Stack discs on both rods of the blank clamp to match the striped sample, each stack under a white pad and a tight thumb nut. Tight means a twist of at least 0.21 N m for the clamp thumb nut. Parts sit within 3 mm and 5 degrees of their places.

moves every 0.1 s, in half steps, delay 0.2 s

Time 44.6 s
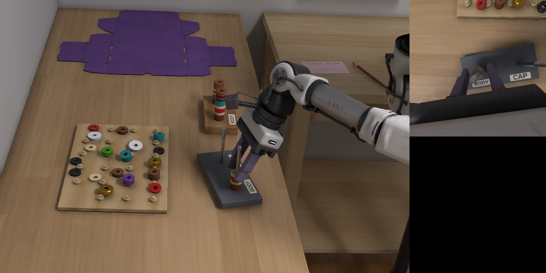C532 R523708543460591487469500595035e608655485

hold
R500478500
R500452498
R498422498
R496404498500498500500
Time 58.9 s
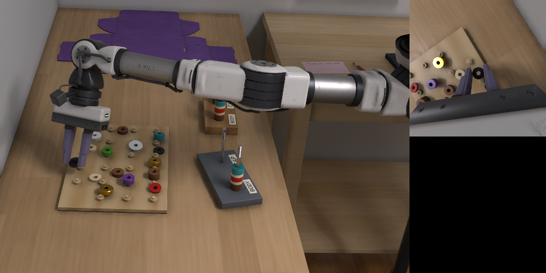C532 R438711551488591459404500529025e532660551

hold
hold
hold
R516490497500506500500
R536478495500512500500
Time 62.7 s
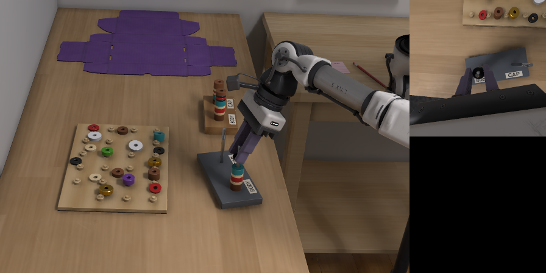C532 R523699543460591486468500595025e608651486

hold
hold
hold
hold
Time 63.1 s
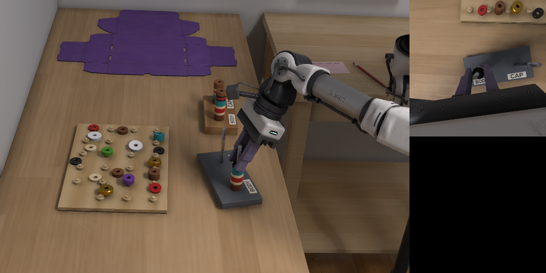C532 R523703543460591486468501595030e608653486

hold
hold
R498478500
R498454500
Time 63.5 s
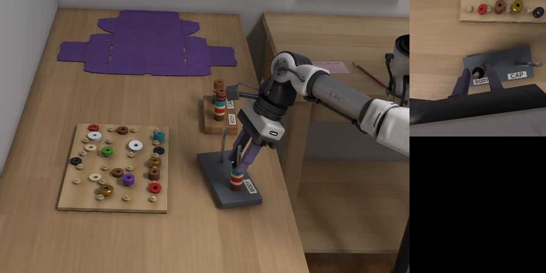C532 R523703543460591486468501595035e608653486

R498422500
R494408502500502500500
R471416519500510500500
R443440538500518500500
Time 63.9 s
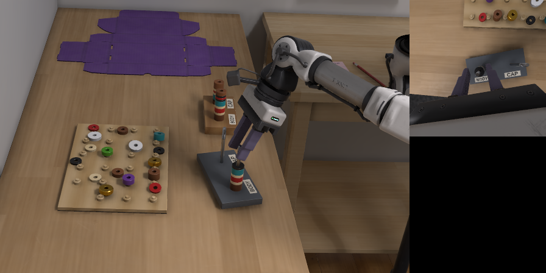C532 R522690543460591486469500595035e609647487

R420470557500526500500
R410490563500530500500
R406504567500532500500
R404508565500532502500
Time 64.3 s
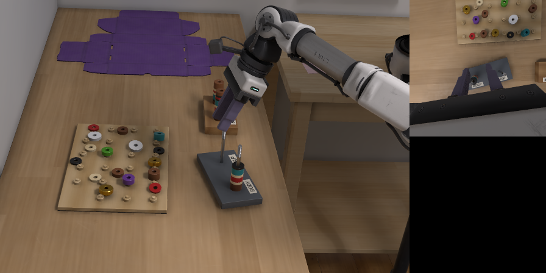C532 R508682553459591493484500599035e593643491

R406512567500532502500
R408516567500532502500
R408522567502532502500
R408528563502530502500
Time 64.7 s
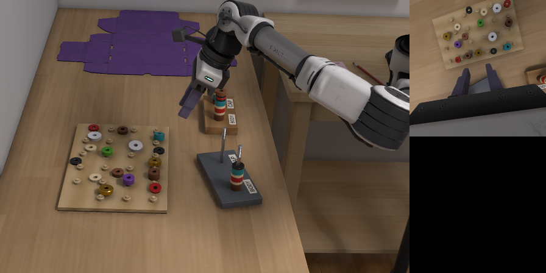C532 R492683564458591501503501600035e579644497

R410534563500530502500
R412538563500530502500
R414544563500530502500
R414550559500530502500
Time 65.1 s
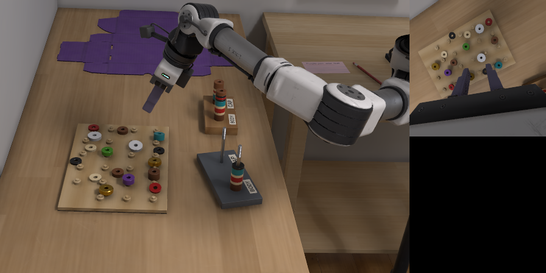C532 R472689579460591511527500596035e558650509

R414550559500528502500
R416552559500528502500
R418552559500528500500
R420550555500528502500
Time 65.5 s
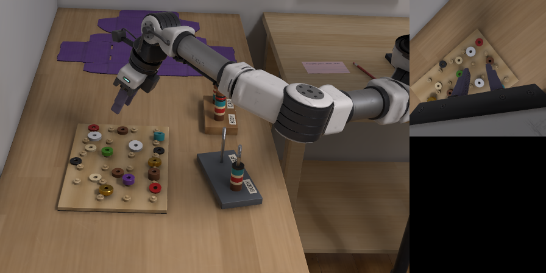C532 R454699591463591519546500589035e545658522

R434540544500522502500
R455530530500514502500
R477516515500508502500
hold
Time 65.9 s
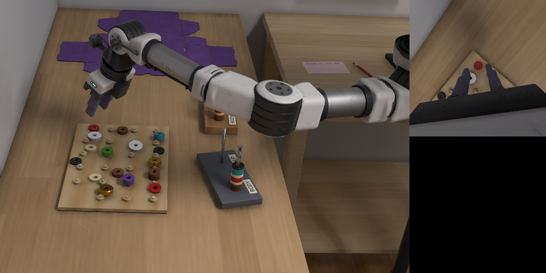C532 R441707600466591525559500581035e537664537

hold
hold
R498512500
R498526500
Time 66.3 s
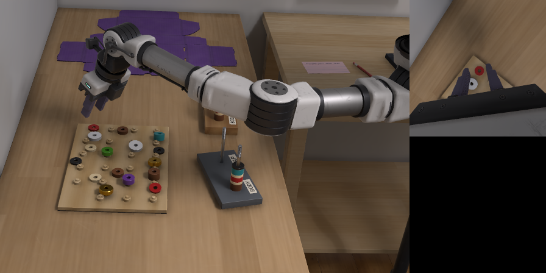C532 R441708600466591525560500580035e536664537

R498540500
R498544500
R498538500
R500528500
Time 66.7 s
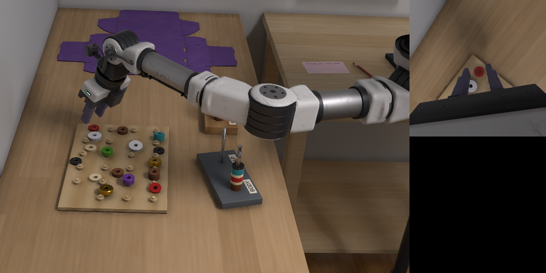C532 R440714600466591525560500580035e536668537

R502514500
hold
hold
R500500500500500500484
